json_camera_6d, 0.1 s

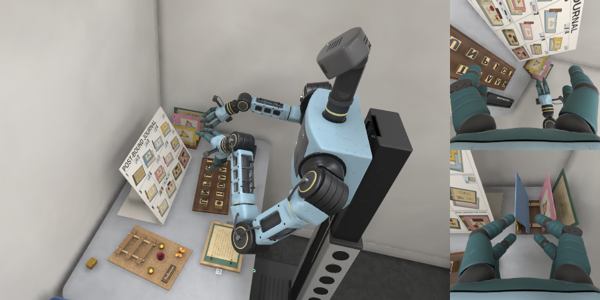R -93 -140 1588, -81 34 48, 19 -62 76, 30, tips 19 -23 131, 19 23 131, -19 23 131, -19 -23 131. L -63 -2 1265, -53 10 84, -35 -93 -11, 112, tips 19 74 127, 19 -74 126, -19 -74 126, -19 74 126. Base. Camera 1083, 9 -76 -64
{"right": {"position": [-0.093, -0.140, 1.588], "rotation": [-0.555, -0.708, -0.437, 0.188, -0.619, 0.763], "gripper": 0.030, "thumb": [0.019, -0.023, 0.131], "index": [0.019, 0.023, 0.131], "middle": [-0.019, 0.023, 0.131], "ring": [-0.019, -0.023, 0.131]}, "left": {"position": [-0.063, -0.002, 1.265], "rotation": [-0.773, 0.354, -0.526, -0.353, -0.930, -0.106], "gripper": 0.112, "thumb": [0.019, 0.074, 0.127], "index": [0.019, -0.074, 0.126], "middle": [-0.019, -0.074, 0.126], "ring": [-0.019, 0.074, 0.126]}, "base": [0.000, 0.000, 0.000]}

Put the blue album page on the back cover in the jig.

{"right": {"position": [-0.102, -0.134, 1.587], "rotation": [-0.556, -0.707, -0.437, 0.188, -0.619, 0.763], "gripper": 0.020, "thumb": [0.019, -0.018, 0.131], "index": [0.019, 0.018, 0.131], "middle": [-0.019, 0.018, 0.131], "ring": [-0.019, -0.019, 0.131]}, "left": {"position": [-0.063, -0.002, 1.265], "rotation": [-0.772, 0.354, -0.528, -0.354, -0.929, -0.106], "gripper": 0.112, "thumb": [0.019, 0.074, 0.127], "index": [0.019, -0.074, 0.126], "middle": [-0.019, -0.074, 0.126], "ring": [-0.019, 0.074, 0.126]}, "base": [0.000, 0.000, 0.000]}
